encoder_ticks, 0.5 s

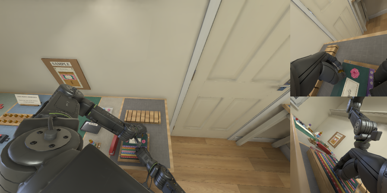R joints 11 9 -75 77 -23 7 36, 270 205 39, 17 62 -76, 20 73 65, 0, tips 7 36 101, 17 36 103, 3 43 106, -11 40 102, -23 40 92. L joints 54 61 -113 115 -5 -48 98, 375 234 50, 0 0 -100, -99 13 0, 7, tips 18 -30 103, 20 -50 104, 2 -49 103, -8 -34 51, -18 -33 46. Torso joints 868. Base. Head 33 46. Camera 117 45 740, 58 38 -72, 54 -84 0
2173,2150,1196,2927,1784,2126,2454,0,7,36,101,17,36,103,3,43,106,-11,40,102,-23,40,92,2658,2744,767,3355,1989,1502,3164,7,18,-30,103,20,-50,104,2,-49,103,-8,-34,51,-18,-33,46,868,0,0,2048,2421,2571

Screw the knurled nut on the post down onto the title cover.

2174,2148,1196,2922,1784,2127,2455,0,8,34,102,17,37,103,3,39,105,-11,40,102,-23,39,92,2853,2748,577,3249,2027,1944,2819,0,14,-37,101,19,-49,104,5,-48,103,-8,-34,48,-18,-35,43,868,0,0,2048,2421,2571
